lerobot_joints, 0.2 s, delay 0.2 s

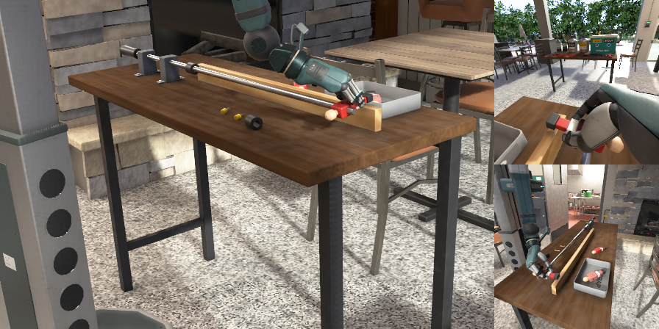R joints 62 83 83 -42 58, 398 -554 71, 67 -18 -72, -25 -97 0, 11, tips 15 28 124, 15 63 125, 6 45 63. Torso joints 900. Base. Camera -785 -1286 442, 70 62 -34, 65 -76 -6
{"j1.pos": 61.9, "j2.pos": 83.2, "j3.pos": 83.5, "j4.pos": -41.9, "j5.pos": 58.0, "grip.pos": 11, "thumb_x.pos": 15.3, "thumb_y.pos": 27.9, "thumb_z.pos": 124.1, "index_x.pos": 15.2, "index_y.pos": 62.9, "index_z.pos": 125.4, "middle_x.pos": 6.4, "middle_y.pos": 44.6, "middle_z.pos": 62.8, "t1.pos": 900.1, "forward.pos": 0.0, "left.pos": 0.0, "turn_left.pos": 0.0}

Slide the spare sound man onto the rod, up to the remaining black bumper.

{"j1.pos": 61.0, "j2.pos": 84.4, "j3.pos": 84.3, "j4.pos": -45.0, "j5.pos": 59.7, "grip.pos": 13, "thumb_x.pos": 15.3, "thumb_y.pos": 25.6, "thumb_z.pos": 124.1, "index_x.pos": 15.2, "index_y.pos": 65.0, "index_z.pos": 125.5, "middle_x.pos": 6.3, "middle_y.pos": 44.7, "middle_z.pos": 62.9, "t1.pos": 900.0, "forward.pos": -0.1, "left.pos": 0.0, "turn_left.pos": 0.0}
